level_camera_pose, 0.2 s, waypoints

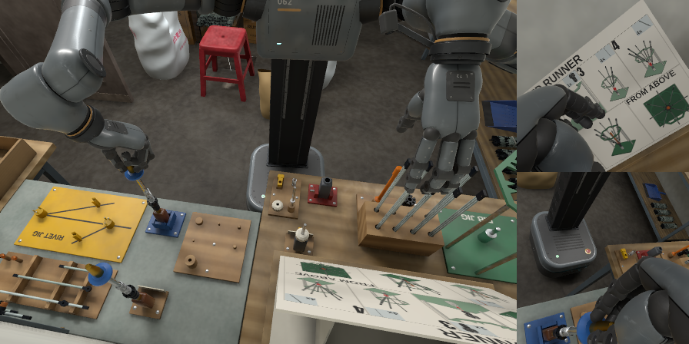R -283 483 364, -21 97 -15, 82 26 51, 8, tips 16 35 123, 25 59 125, 6 60 125, -13 40 60. L 235 349 280, 0 100 0, 8 0 100, 96, tips 17 13 122, 29 -106 123, 6 -107 125, -18 -107 121. Base. Camera 778, -1 82 58, 100 1 0
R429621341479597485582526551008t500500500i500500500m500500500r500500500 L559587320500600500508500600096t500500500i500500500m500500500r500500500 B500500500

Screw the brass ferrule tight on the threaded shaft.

R429621341475597497597525506000t503514496i499493498m500494497r500501498 L558587320
